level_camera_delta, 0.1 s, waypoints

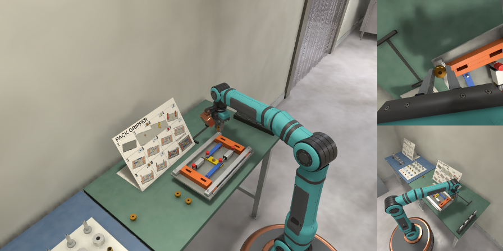R 145 1006 1214, 0 100 -1, 58 0 -81, 28. Base. Camera 1130, -1 63 77, 100 2 0

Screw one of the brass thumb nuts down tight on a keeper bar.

R500514500500502500488 B499500500
